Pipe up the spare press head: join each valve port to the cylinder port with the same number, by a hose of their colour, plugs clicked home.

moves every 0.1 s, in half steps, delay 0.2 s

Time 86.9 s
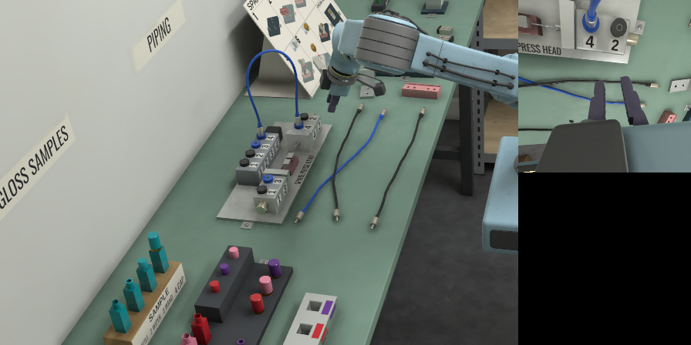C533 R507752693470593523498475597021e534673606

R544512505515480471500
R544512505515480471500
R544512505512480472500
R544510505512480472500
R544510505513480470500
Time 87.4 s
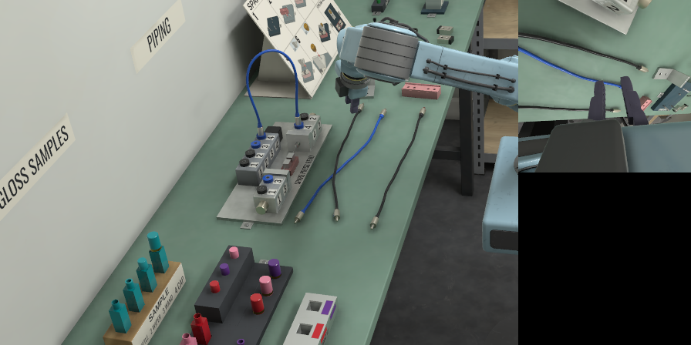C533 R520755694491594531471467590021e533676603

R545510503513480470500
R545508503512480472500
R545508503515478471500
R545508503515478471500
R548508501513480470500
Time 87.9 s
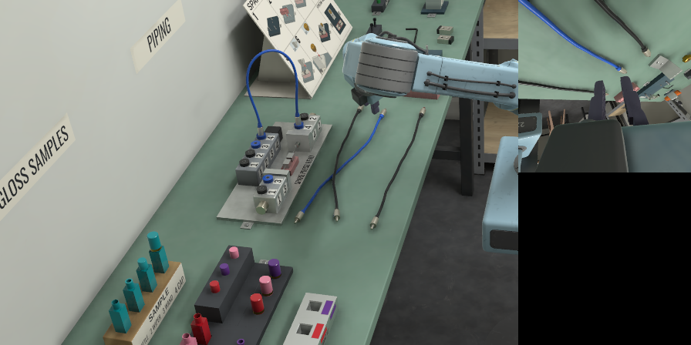C533 R532757695509590542446469578021e532680598

R548508501513480470500
R548508501513480470500e503504488
R548508501512480472500
R547510503512478472500e503496497
R545512503515478471500e501500498
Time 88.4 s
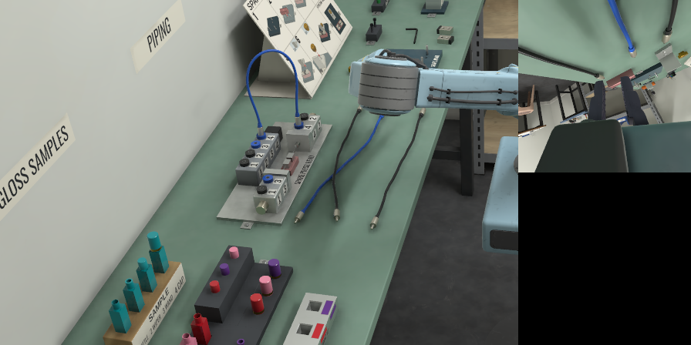C533 R545760696523580556425478562021e532685592

R542512506515480471500
R535516508512482474500
R523522513511484478500
R514522515507488483500
R509518513505492489500
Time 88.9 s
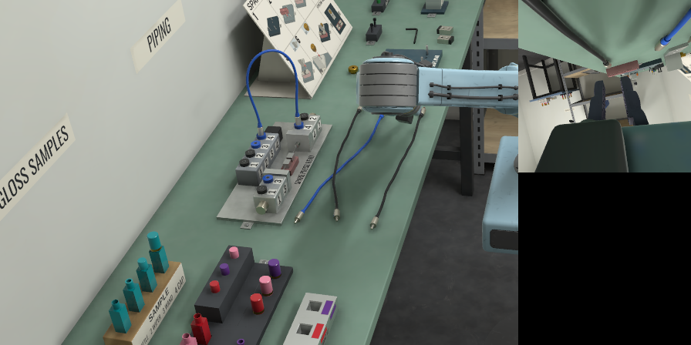C533 R556763697529565570410493544021e531686593

R504512509
hold
R500502500500500500500
hold
hold
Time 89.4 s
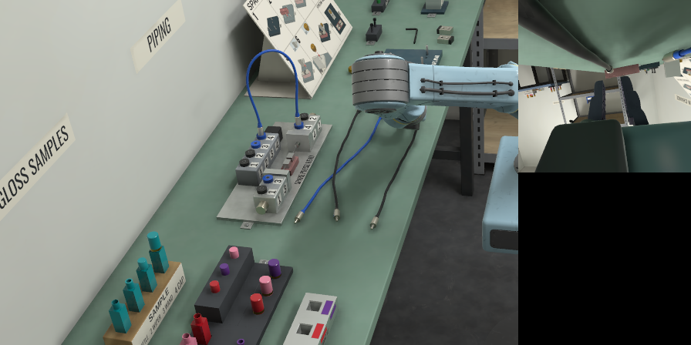C533 R559767700530559575407500538021e529688598

R502504507
R506510516498498499500
R507516527
R508518529500498500500
R507516525
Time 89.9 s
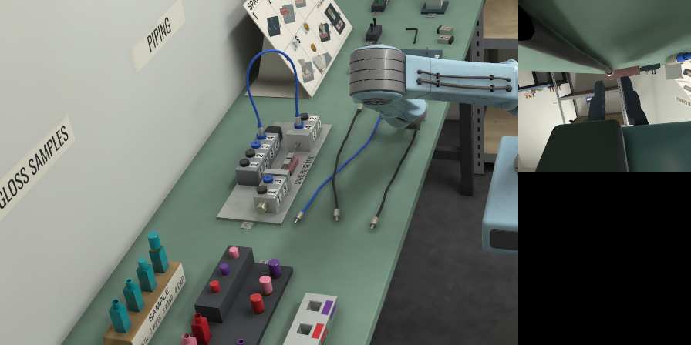C533 R560769703530560574407500537021e528685603

R505514518
R502508509
R501502502
hold
R500500500
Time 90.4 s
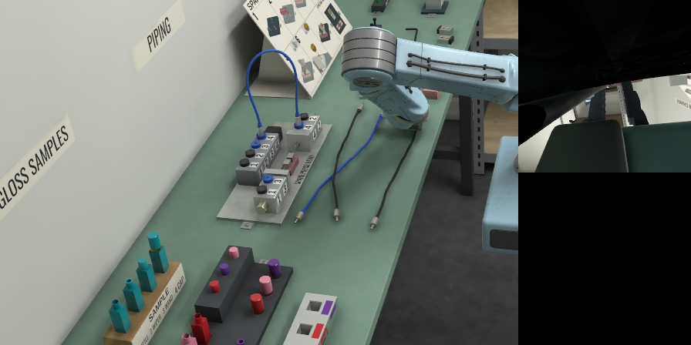C533 R561773708530559575407500537021e526683616

R500500500500500500479
R500500500
hold
hold
hold
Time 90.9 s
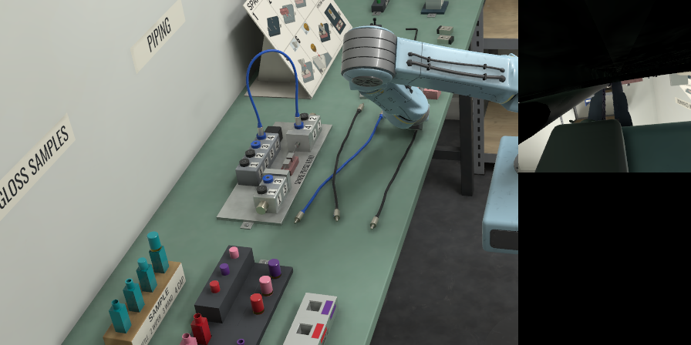C533 R561773708530560575407500537009e526682616

hold
hold
R500492500498502501500
R500484500496504505500
R495476496495508511500
